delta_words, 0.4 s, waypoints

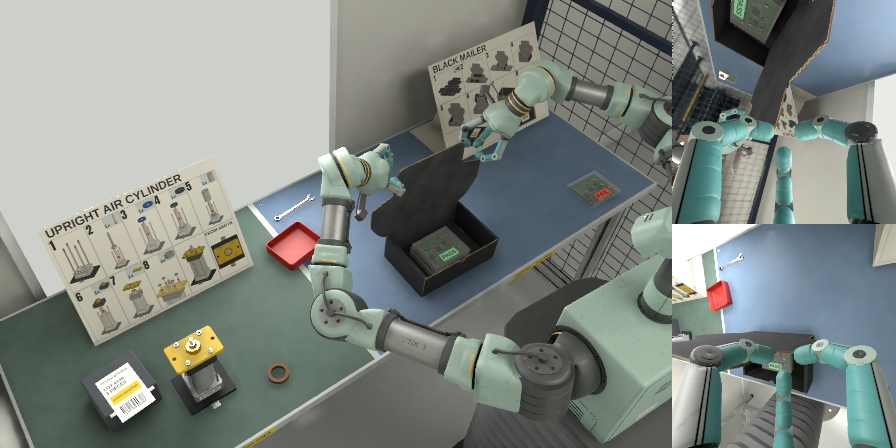R 353 1074 1211, -51 86 -1, 86 51 -2, 26, tips 0 -21 132, 18 11 133, -18 10 133. L 136 1027 1068, 49 62 61, -81 59 5, 26, tips 0 21 133, 18 -10 132, -18 -10 133. Base. Camera 1318, 1 75 67, 100 -2 0

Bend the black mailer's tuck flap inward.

R right 0 open 1t500500500i500500500m500500500 L right 39 down 32 away 30 tipnear 1 cw 1 close 1t500500499i499500500m500500500 B500500500
